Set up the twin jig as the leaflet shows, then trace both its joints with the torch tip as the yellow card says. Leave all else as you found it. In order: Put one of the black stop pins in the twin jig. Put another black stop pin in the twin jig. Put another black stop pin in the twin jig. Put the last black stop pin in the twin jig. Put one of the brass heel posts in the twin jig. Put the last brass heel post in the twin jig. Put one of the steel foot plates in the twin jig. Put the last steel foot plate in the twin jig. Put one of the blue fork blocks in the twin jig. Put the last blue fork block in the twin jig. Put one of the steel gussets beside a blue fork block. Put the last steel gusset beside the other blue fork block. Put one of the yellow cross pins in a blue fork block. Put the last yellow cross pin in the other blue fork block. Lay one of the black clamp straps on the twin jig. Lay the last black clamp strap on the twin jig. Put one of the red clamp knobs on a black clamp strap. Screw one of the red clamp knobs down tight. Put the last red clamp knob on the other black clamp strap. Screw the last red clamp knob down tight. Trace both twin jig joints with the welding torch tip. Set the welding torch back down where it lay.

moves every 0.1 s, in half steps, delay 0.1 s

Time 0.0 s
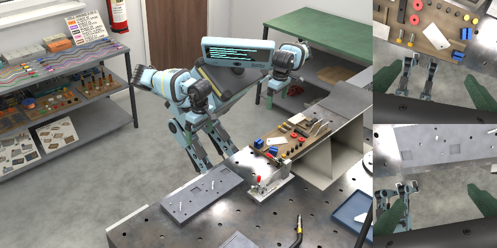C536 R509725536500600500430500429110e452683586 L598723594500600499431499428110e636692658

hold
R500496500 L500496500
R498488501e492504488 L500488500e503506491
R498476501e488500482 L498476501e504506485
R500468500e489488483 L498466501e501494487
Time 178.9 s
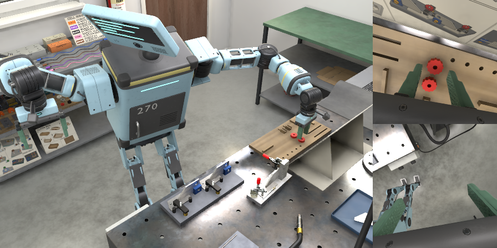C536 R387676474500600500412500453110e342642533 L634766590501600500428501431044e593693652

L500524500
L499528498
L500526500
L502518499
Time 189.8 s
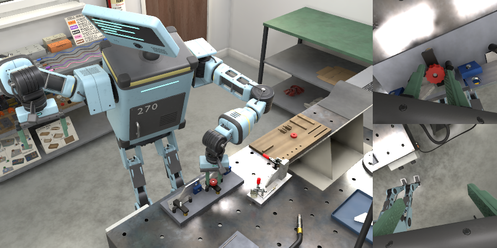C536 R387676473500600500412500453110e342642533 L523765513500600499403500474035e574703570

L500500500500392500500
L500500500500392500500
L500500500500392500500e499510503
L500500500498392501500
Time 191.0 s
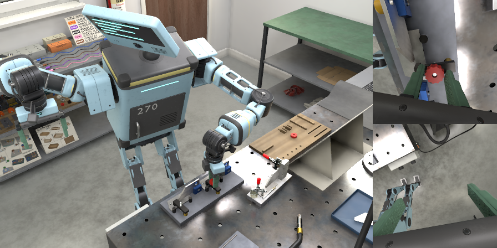C536 R387676474500600500412500453110e342642533 L523765513500600499530499405031e574707571

hold
L500500500500508500500
L500500500500546500500
L500500500500586500500
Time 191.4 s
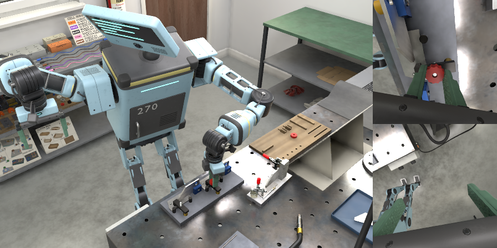C536 R387676474500600500412500453110e342642533 L523765513500600499528499404029e574707571

L500500500500604500500e501484497
L500500500500608500500
L500500500500608500500
L500500500500608500500e501488497
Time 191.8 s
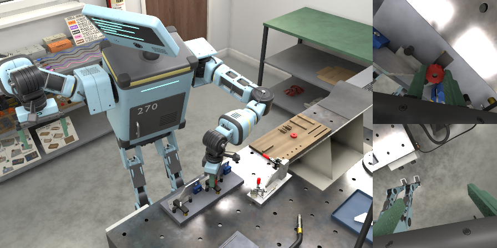C536 R387676474500600500412500453110e342642533 L523765513500600499457500410029e574704570

L500500500500608500500
L500500500500608500500
L500500500499608498500e501488497
L500500500499608498500
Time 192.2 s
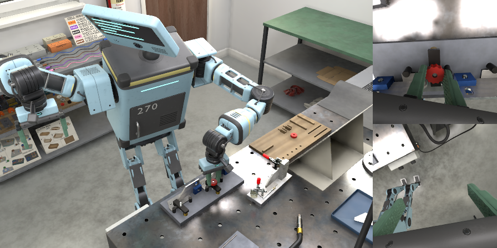C536 R387676473500600500412500453110e342642533 L523765512500600500405500469029e574702570

L500500500500608500500
L500500500500608500500e501488497
L500500500499608498500
L500500500500608500500
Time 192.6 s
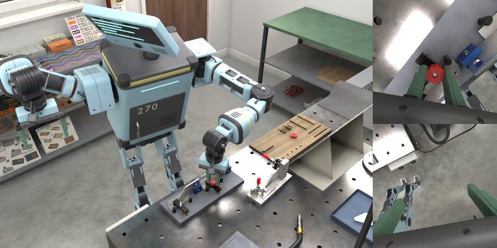C536 R387676474500600500412500453110e342642533 L523765512500600499413500549029e574700569

L500500500500608500500e499490498
L502500499499608498500
L502500499500608500500
L502500499500608500500e502492499
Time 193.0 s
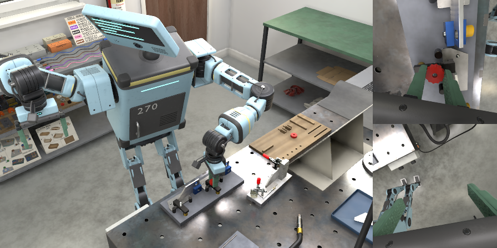C536 R387676474500600500412500453110e342642533 L523765512500600500486500599029e574698569

L502500499499608498500
L502500499499608498500
L502500499500608500500e500490500
L502500499500608500500
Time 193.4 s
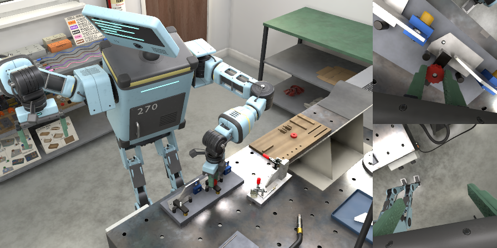C536 R387676473500600500412500453110e342643533 L523765513500600500555500584029e574697569

L502500499500608500500
L502500499500608500500e500492500
L502500499500608500500
L502500499500600500500
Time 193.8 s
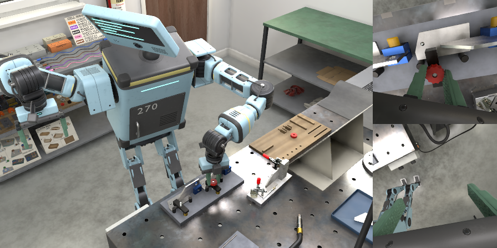C536 R387676474500600500412500453110e342642533 L523765513500600500598500517029e574695569

L502500499500562500500
L500500500500522500500
hold
hold
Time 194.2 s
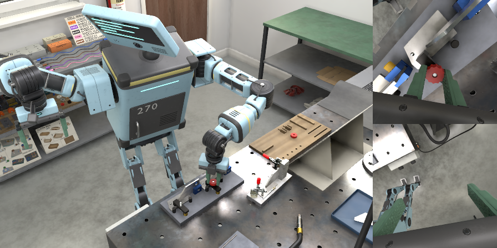C536 R387676474500600500412500453110e342642533 L523765513500600500595500469029e574695568

L500500500500500500510
L500500500500500500506
hold
hold
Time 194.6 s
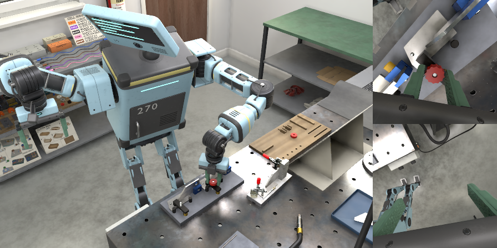C536 R387676473500600500412500453110e342642533 L523765513500600500595500469035e574695568

L500500500500474500500e502496499
L500500500500432500500
L500500500500402500500
L500500500500394500500e499502503
